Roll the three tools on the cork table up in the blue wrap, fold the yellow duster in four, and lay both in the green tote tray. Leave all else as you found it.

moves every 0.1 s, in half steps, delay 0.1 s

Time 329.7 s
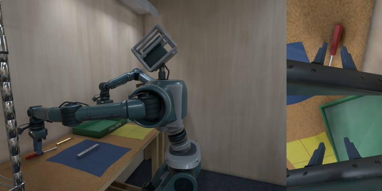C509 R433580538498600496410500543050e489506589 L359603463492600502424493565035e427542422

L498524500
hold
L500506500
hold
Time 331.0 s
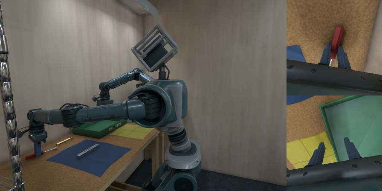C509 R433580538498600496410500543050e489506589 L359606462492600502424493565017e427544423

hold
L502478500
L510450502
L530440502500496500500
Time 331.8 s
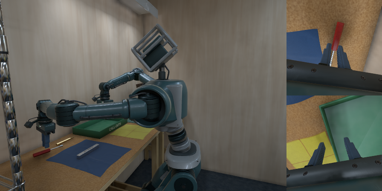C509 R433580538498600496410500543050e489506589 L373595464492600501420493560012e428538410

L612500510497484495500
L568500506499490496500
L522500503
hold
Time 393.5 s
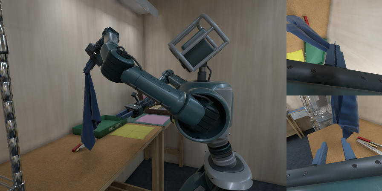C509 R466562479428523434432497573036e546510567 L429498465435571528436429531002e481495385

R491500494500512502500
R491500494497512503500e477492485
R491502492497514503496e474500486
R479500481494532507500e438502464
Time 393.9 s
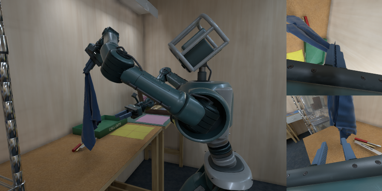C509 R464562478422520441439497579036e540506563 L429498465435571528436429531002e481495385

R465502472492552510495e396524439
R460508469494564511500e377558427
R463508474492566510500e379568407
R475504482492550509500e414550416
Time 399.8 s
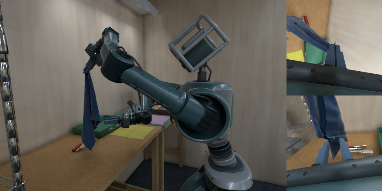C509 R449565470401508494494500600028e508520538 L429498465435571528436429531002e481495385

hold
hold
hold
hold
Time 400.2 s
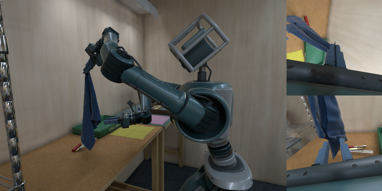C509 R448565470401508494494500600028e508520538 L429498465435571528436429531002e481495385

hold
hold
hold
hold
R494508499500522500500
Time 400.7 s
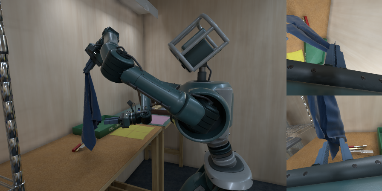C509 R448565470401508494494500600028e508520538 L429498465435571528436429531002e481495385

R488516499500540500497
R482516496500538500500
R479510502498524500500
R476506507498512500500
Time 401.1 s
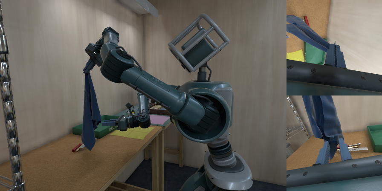C509 R447567470401508511511500599025e502526528 L429498465435571528436429531002e481495385

R474504507500504500500
R477498503
R481492502
R489486502
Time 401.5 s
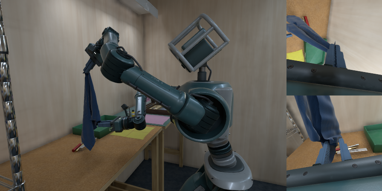C509 R441568471402509520520500598025e501527526 L429498465435571528436429531002e481495385

R496484501500500500492
R500488500
hold
hold
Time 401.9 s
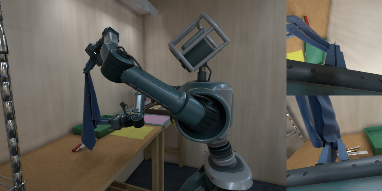C509 R439565471402509520520500598017e502526527 L429498465435571528436429531002e481495385

R500500500500500500492
hold
hold
hold
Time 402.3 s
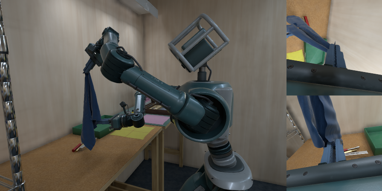C509 R439565471402509520520500598008e502526527 L429498465435571528436429531002e481495385

R500500500500500500495
hold
hold
hold
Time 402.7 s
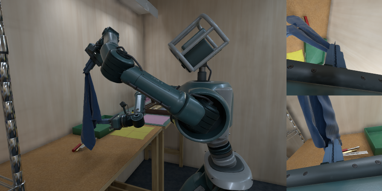C509 R439565471402509520520500598002e502526527 L429498465435571528436429531002e481495385

hold
hold
hold
hold
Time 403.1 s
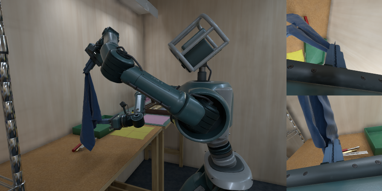C509 R439565471402509520520500598002e502526527 L429498465435571528436429531002e481495385

hold
hold
hold
hold
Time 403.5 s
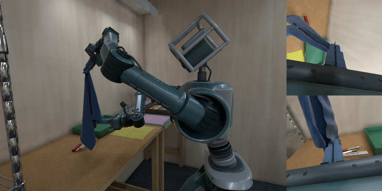C509 R439565471402509520520500598002e502526527 L429498465435571528436429531002e481495385

hold
hold
hold
hold
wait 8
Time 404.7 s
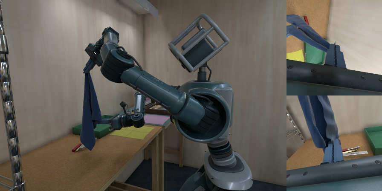C509 R439565471402509520520500598002e502526527 L429498465435571528436429531002e481495385

hold
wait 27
R499492512492480500500e522480541 L495502495
R499486522486460499500 L492502488
R502482529484452499500 L490502488
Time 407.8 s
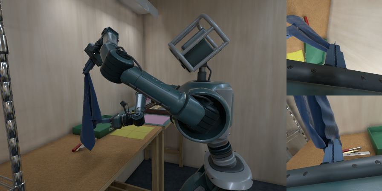C509 R439564473401509510510504599002e503524530 L428498464435571528436429531002e481495385

R503482525486454499500 L490504488
R503480523490458500500 L489506485
R503480523496458499500 L491506486
R501480523502460500500 L491504486
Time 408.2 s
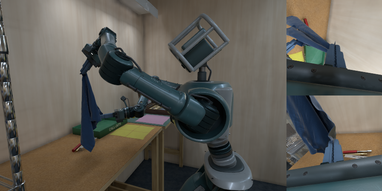C509 R440560478403509476478513597002e518520551 L426499461435571528436429531002e480496382

R499480522506460499500 L490504488
R500478520515462499500 L490506488
R502474521521464498500 L491508486
R500468520527464500500 L488510481
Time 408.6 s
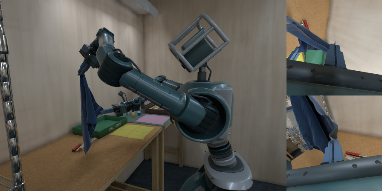C509 R440555483414512451451506587002e531520562 L424500458435571528436429531002e480497380

R498464520533466499500 L485514476498500498500
R498460520540470496500 L483518476
R499456516546472496500 L481520475498500498500
R497454514552476495500 L483520474499500496500
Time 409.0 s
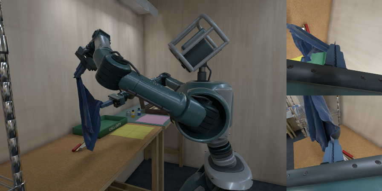C509 R439547487428528437432486572002e539515565 L421504453436572527436430532002e479500377

R495456513557482494500 L483522476
R495456513561488491500e498406444 L483522474498500498500
R497454514564494489500 L483524474498500498500
R497454516564500489500e492420431 L483524476
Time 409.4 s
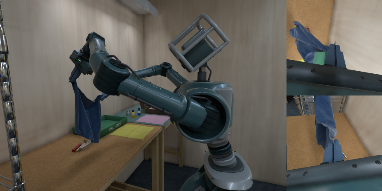C509 R438537490438558447423463551002e539497557 L417508448438574527434432533002e478503373

R497454516564506489500e488440434 L483524476498500498500
R495454515562512489500e480452430 L483522476499500496500
R495454515560518488500e477456424 L483524476499500496500
R497454514555526489500e475458415 L481522473498500498500
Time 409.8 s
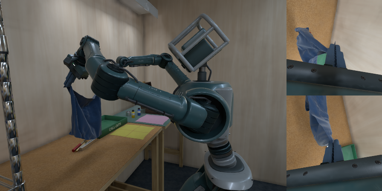C509 R437527494441579483421449535002e536483542 L413514443440575526432434533002e477506369

R497456514551530492500e475466415 L483522476498498498500
R498468510536524493500e479482436 L487518483
R498482508519516496500e484496462 L492510490
R499494504509508498500e491500484 L497504495
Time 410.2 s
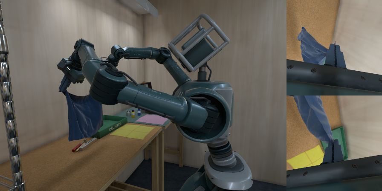C509 R437519496446582518424443532002e531476526 L410518439441576525431435533002e477508366

hold
R500500500
hold
hold
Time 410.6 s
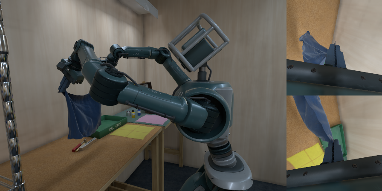C509 R436518497447582523425443532002e530476523 L410518438440576525431435533002e477509366

hold
hold
R502502500
hold
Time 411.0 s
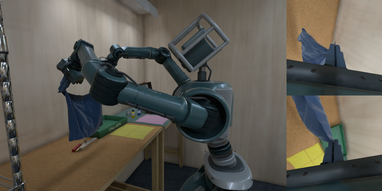C509 R436519497447582523425443532002e530476524 L410518438440576525431435533002e477509366

R500500500
hold
hold
hold
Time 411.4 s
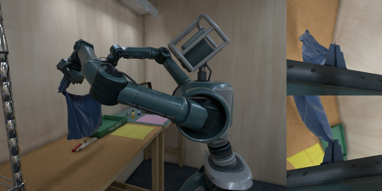C509 R437519497447582523425443532002e530476524 L410518438440576525431435533002e477509366

hold
hold
hold
hold
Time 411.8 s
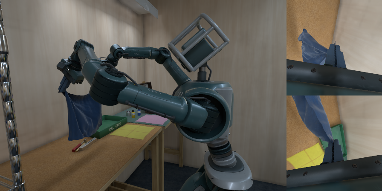C509 R437519497447582523425443532002e530476524 L410518438440576525431435533002e477509366

hold
hold
hold
hold
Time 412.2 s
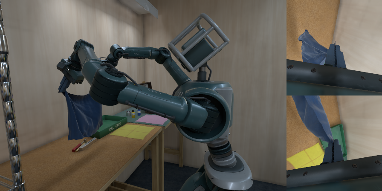C509 R437519497447582523425443532002e530476524 L410518438440576525431435533002e477509366

hold
hold
hold
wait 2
R489510506 L489510504498502498500
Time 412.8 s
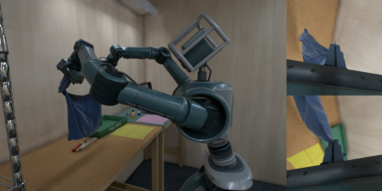C509 R437519497447582523425443532002e530476524 L410518438440576525431435533002e477509366

R479522512 L478522508497502495500
R479532512 L476532507499500494500
R488536508 L485536503499500496500
R507542497498500500500 L505542495498500498500
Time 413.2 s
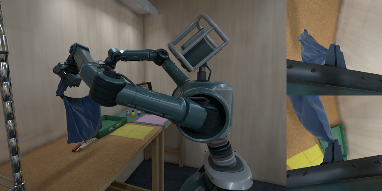C509 R433524499448582523424443532002e528478524 L406523439443579525429438534002e476510369

R522554490497500497500 L523552489499500496500
R543564481496500491500 L543564481496500491500
R559572474495500487500 L561570474495500487500
R568572470495500485500e511496506 L569574472493500484500
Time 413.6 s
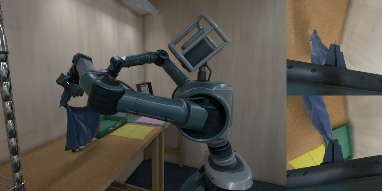C509 R440536496451585520422447534002e528480527 L412535436447582523426443536002e476515363

R568574470495500485500e507496504 L570574470493500484500
R568574470493500484500e503500505 L568576470493500484500
R567574471493500486500 L567574471495500485500
R567574471493500486500 L569574472493500484500
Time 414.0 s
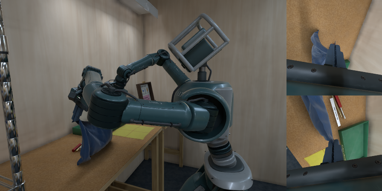C509 R454552490461590517417457536002e529479528 L427551430456588519421453538002e478521353

R566574469493500484500 L570574470493500484500
R566574469493500484500 L568574470493500484500
R568574470493500484500 L567574471493500484500
R568574470493500484500e482510488 L569572472493500484500e518518471
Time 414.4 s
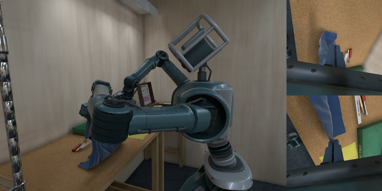C509 R469568483471595512413468538002e528481529 L442567423466593514416463540002e482527345

R568574470493500484500e477510483 L569572472493500484500
R568574470495498485500e473514482 L568572470495500485500
R567574471495498485500e469520481 L568574470495500485500
R567574471493500484500e468522477 L567572471493500484500
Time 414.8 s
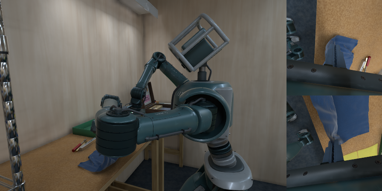C509 R484584477482598508410480538002e523483526 L457583417477597510413475541002e486531339

R565572471493500486500 L567570471493500484500
R561564472493500486500 L563562475493500484500
R556554475493500486500 L556554475493500484500
R547544479493500486500 L549544480495500487500
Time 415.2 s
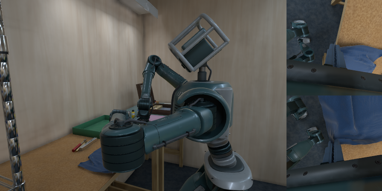C509 R498599471492600503408492539002e516488520 L470598411488599505410487542002e489537335

R541536482495500487500 L543536483495500487500
R525522489 L527522489
R509508496
hold
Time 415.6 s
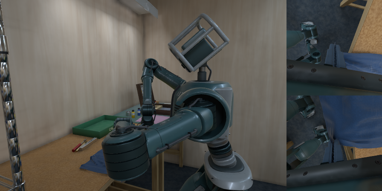C509 R505605468499600500408499540002e511493517 L478604408495600502410495543002e491540333

hold
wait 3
R498498500
hold
hold
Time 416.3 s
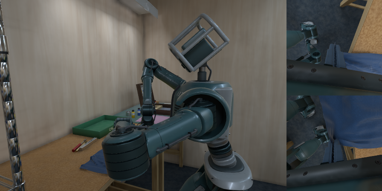C509 R505605468499600500408499540002e511493517 L478604408495600502410495543002e491540333

hold
L500500500500500500513
hold
hold
hold
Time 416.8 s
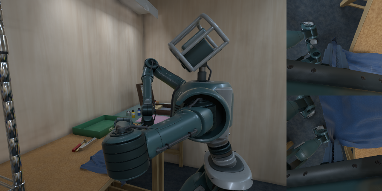C509 R505605468499600500408499540002e511493517 L478604408495600502410495543015e491540333

L500500500500500500515
hold
hold
hold
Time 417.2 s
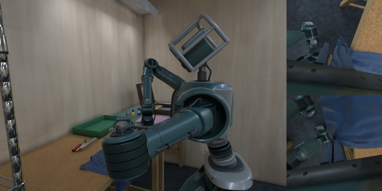C509 R505605468499600500408499540002e511493517 L478604408495600502410495543028e491540333

L498486502500500500508
L491460502
L485444511500502500506
L479444520498506500500
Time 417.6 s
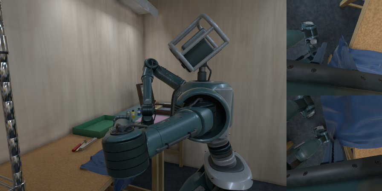C509 R505605468499600500408499540002e511493517 L477600408495600502410495543038e491538333

L465456542498518498500
L446470570498534498500e444482572
L434480590498544498503e437482593
L428484597498548498500
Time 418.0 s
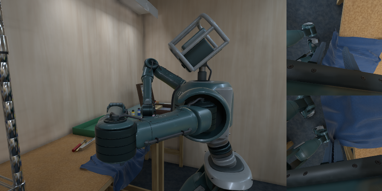C509 R505605468499600500408499540002e511493517 L469591417496600502416496555044e483534342

L430486599498548498500
L436486601498548500500
L449490604498550500503
L465494607498552500500
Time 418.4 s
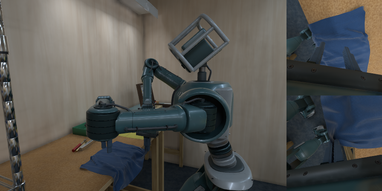C509 R505605468499600500408499540002e511493517 L455587439499600501441499581047e472532365

L487500610500552500500
L506506614500552500500
L520508617502554502500
R500502500498500498500 L528510618502556502500
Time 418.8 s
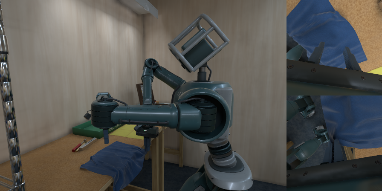C509 R505605468499600500408499540002e511493517 L451587463501600500476501597050e469533390

L532510619502554500500
R500500502500500500500 L532510619500554500500
L526508600500546500500
L519506565502530502500
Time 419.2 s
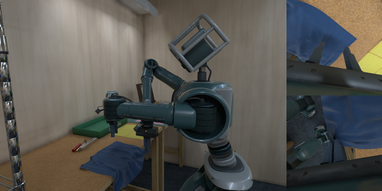C509 R505605468500600500408500540002e511494518 L458589488501600500517500599050e474534415

L507504532502516502500
L502502511
L500500502
hold
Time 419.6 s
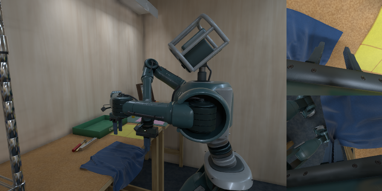C509 R505605468500600500408500540002e511494518 L460589498500600500531500595050e478535425

hold
hold
L492524510500510500495
L486548519500520500492
R500500500 L485558521500522500500
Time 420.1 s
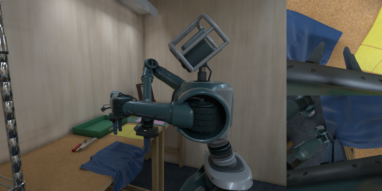C509 R505605468500600500408500540002e511494518 L460591498500600500534500594046e479536426

L488552516500518500500
L494546509
L497542503
L498530502
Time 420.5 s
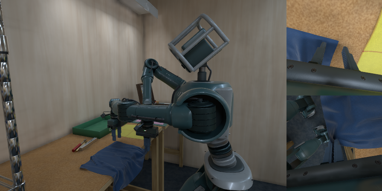C509 R505605468500600500408500540002e511494518 L457603502500600500545500589042e483542432

L500518500
L500508500
L500508500500502500489
L499508496
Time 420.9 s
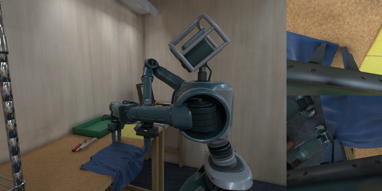C509 R505605468500600500408500540002e511494518 L457606502499600500545501589042e484544432

L497508493502500498481
L497508493
L499508494500500498490
L498508491500500498490
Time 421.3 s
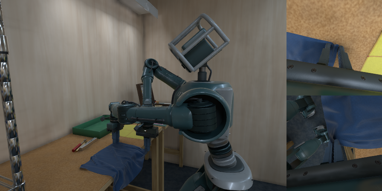C509 R505605468500600500408500540002e511494518 L456606500499600500546501589021e482544431

L499508494500500498493
L498508491500500498494
L496508489
hold
